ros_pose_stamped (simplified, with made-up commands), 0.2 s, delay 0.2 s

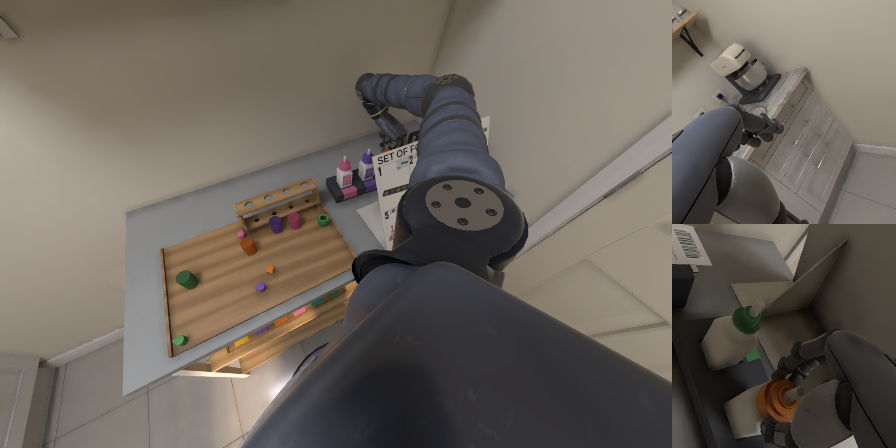R 332 -720 125, -1 -1 -100, -99 -15 1, 34, tips 15 22 124, 24 70 126, 6 71 125, -10 43 56, -22 42 51. L 429 420 316, 32 11 -94, -88 -32 -34, 96, tips 15 12 123, 21 -106 124, 4 -106 125, -13 -107 122, -28 -104 102. Base. Head -54 55. Camera 92 -58 631, 34 -46 -82, -81 -59 0
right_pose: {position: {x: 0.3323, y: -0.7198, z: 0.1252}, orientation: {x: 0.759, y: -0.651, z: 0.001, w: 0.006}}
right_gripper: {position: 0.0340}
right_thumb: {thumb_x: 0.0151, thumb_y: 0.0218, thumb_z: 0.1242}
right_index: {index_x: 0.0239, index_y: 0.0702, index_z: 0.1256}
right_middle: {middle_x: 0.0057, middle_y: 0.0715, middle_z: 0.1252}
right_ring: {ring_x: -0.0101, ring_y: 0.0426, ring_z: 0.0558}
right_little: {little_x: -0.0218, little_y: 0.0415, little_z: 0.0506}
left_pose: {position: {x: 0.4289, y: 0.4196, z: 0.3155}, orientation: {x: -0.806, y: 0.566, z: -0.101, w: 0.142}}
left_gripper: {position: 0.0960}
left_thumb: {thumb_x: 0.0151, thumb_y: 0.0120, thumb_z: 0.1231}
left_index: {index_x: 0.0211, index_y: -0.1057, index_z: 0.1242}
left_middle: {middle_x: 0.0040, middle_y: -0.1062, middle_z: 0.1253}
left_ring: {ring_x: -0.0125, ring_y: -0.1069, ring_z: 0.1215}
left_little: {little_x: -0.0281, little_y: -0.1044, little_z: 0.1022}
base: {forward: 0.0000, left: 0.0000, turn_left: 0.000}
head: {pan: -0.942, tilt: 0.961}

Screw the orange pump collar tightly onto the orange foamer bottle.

right_pose: {position: {x: 0.3332, y: -0.7186, z: 0.1248}, orientation: {x: 0.667, y: -0.745, z: 0.001, w: 0.003}}
right_gripper: {position: 0.0192}
right_thumb: {thumb_x: 0.0170, thumb_y: 0.0399, thumb_z: 0.1203}
right_index: {index_x: 0.0223, index_y: 0.0607, index_z: 0.1230}
right_middle: {middle_x: 0.0057, middle_y: 0.0623, middle_z: 0.1224}
right_ring: {ring_x: -0.0102, ring_y: 0.0429, ring_z: 0.0555}
right_little: {little_x: -0.0211, little_y: 0.0416, little_z: 0.0513}
left_pose: {position: {x: 0.4290, y: 0.4193, z: 0.3159}, orientation: {x: -0.806, y: 0.566, z: -0.101, w: 0.142}}
base: {forward: 0.0000, left: 0.0000, turn_left: 0.001}
head: {pan: -0.941, tilt: 0.961}
